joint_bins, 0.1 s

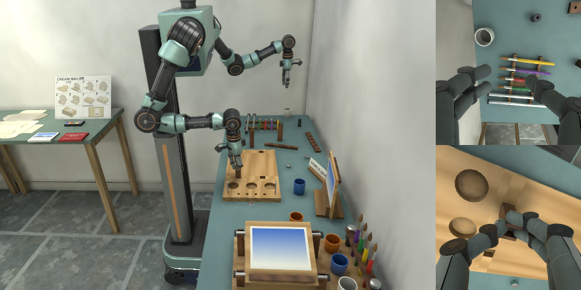R joints -35 11 126 16 -87 -107, 239 -237 81, 5 13 -99, -40 91 10, 1, tips 0 -9 144, 12 5 145, -12 14 147. L joints 23 28 93 29 -115 92, 505 397 243, 0 0 -100, 0 -100 0, 40, tips 0 29 146, 12 -28 147, -12 -28 147. Torso joints 865. Base. Camera 302 -1288 767, -12 87 -48, 99 10 -6

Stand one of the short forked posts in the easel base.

128 127 127 128 129 127 0 128 128 128 128 128 128 128 128 128 128 128 128 128 128 128 81 128 128 128 128 128 128 128 128 128 128 128 128 128
